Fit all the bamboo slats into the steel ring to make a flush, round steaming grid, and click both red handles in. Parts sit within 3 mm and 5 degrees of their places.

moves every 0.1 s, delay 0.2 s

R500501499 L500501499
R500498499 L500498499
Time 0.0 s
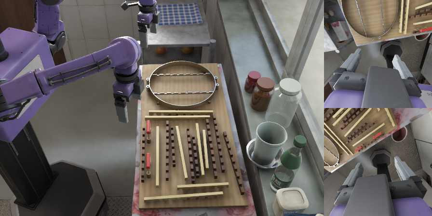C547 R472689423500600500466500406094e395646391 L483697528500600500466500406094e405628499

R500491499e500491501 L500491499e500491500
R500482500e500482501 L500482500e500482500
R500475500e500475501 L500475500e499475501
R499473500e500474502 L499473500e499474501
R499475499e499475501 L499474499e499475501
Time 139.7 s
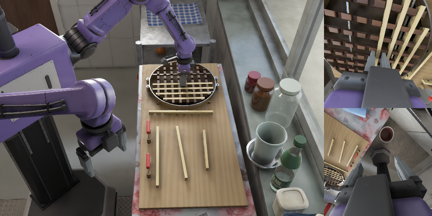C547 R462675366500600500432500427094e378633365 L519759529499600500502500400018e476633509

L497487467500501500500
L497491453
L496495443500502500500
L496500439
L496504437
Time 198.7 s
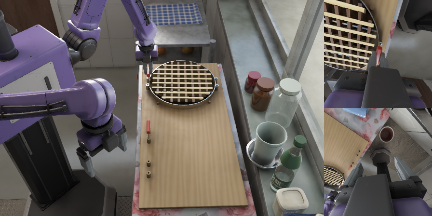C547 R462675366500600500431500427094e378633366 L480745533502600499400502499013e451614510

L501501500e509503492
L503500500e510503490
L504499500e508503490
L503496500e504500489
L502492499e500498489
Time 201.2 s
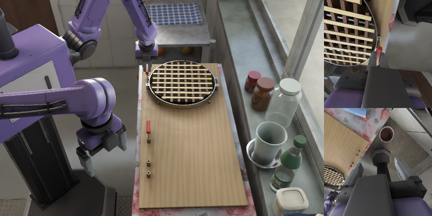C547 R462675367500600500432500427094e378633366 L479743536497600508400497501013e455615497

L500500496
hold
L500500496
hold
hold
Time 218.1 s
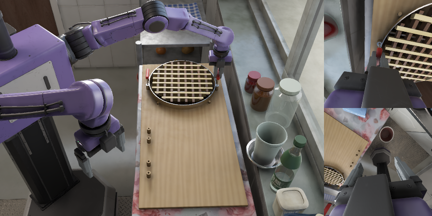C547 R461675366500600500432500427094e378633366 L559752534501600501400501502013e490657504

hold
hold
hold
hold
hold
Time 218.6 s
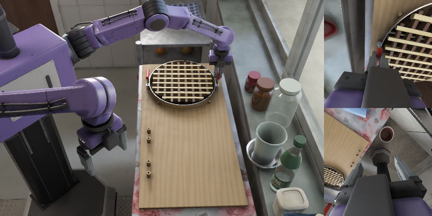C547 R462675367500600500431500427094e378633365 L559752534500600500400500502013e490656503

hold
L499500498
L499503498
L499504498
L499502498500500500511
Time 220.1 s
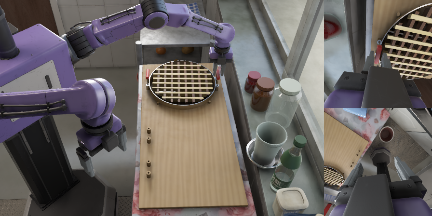C547 R462675367500600500432500427094e378633365 L559746534500600500400500502025e489653503

L468491470500500500537
L460492464
L455493459
L453495458
L453497458e476473477
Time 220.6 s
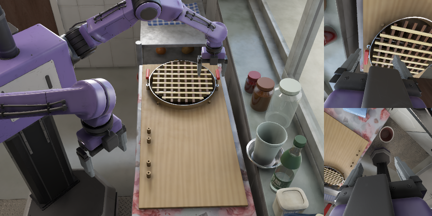C547 R462675366500600500432500427094e378633365 L547741523501600500400501502093e483641495

L454498458
L455499458
L455500458
L454502458
L454503459e474485480
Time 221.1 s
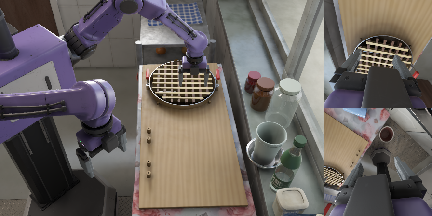C547 R462675366500600500431500427094e378633366 L524739503501600500400501502093e468625481

L455504460
L456506462
L460507466
L466507471
L475505477
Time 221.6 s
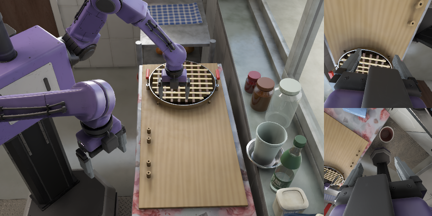C547 R462675366500600500432500427094e379633367 L506740487501600501400501502093e458619474

L483505484
L491504491
hold
hold
hold
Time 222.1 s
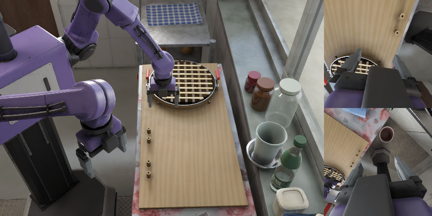C547 R462675366500600500432500427094e379633367 L497742479500600500400500502093e451617470

hold
hold
hold
hold
hold
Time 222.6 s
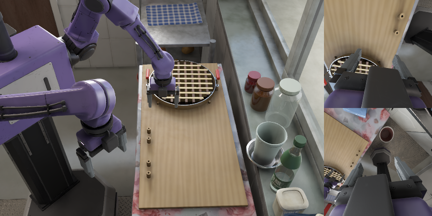C547 R462675366500600500432500427094e379633367 L497742479500600500400500502093e452617470

hold
hold
hold
hold
hold
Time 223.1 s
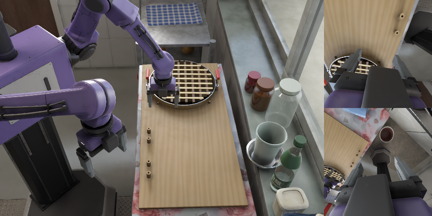C547 R462675366500600500432500427094e379633367 L497742479500600500400500502093e452617470

hold
hold
hold
hold
hold
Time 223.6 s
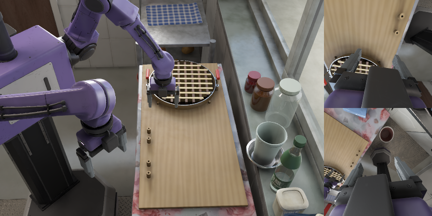C547 R462675366500600500432500427094e379633367 L497742479500600500400500502093e452617470

done
